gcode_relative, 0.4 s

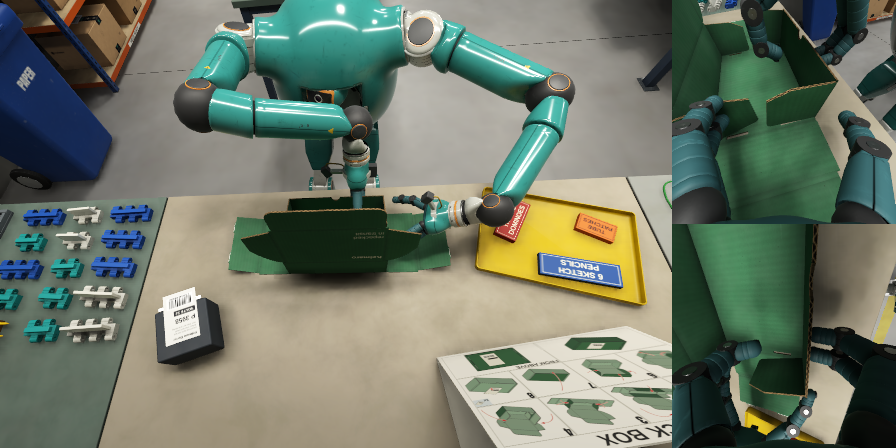R 450 62 63, 31 0 -95, -95 0 -31, 46, tips 0 -31 129, 12 32 131, -12 32 131. L 489 147 59, -17 -85 -49, -96 27 -13, 126, tips 0 71 146, 12 -73 145, -12 -71 146. Base. Camera 863 71 785, -45 -8 -89, -1 100 -9

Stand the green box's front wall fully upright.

T1 G91 G1 X0.9 Y0.0 Z0.7 A0.0 B0.0 C0.0 S42.0
T1 M100 (index) 0.0 -1.2 -1.1
T1 M100 (middle) 0.0 -0.9 -0.1
T2 G91 G1 X0.0 Y0.0 Z0.0 A0.0 B0.0 C0.0 S120.9
T2 M100 (thumb) 0.0 -1.7 0.1
T2 M100 (index) 0.0 -2.2 -1.3
T2 M100 (middle) 0.0 9.7 3.6
